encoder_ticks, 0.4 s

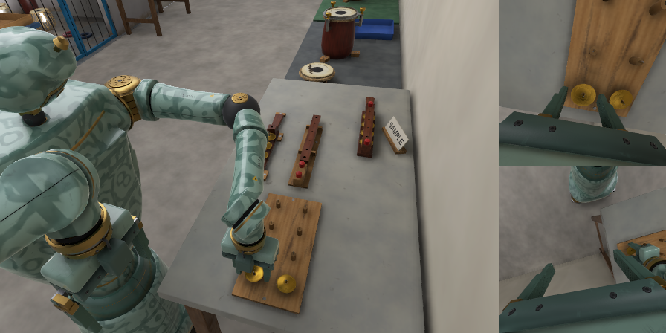R joints 141 45 -99 116 -97 117 -149, 410 -182 272, 0 0 -100, 0 100 0, 110. L joints 101 13 -95 84 120 -102 17, 528 21 41, 0 1 -100, 100 6 0, 55. Torso joints 234. Base. Camera 706 -316 713, -32 66 -68, 92 37 -7
3656,2560,921,3364,947,3381,349,110,3198,2192,962,3006,3418,890,2238,55,234,0,0,2048

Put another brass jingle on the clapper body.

3656,2560,921,3364,947,3381,349,110,3199,2192,962,3005,3421,888,2238,33,234,0,0,2048
